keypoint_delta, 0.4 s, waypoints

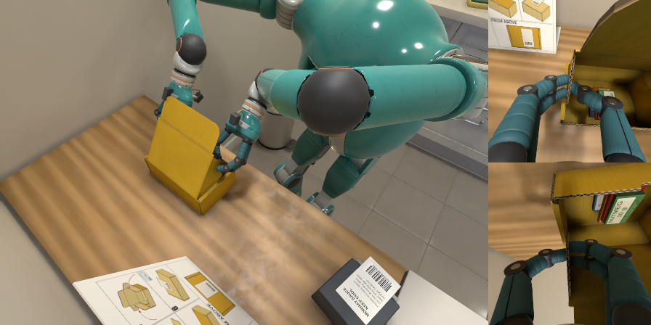R -209 539 498, -36 82 -44, 75 -2 -66, 0, tips 0 -9 129, 12 5 131, -12 5 130. L -56 529 384, -52 58 -63, -79 -3 62, 0, tips 0 7 142, 12 -7 145, -12 -9 145. Base. Camera 655, 1 80 60, 100 -1 0

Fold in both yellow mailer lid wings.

R499500499501502501501502501t500515489i500487490m500487492 L499501499495500505507501496t500506500i500495500m500494500 B500500500
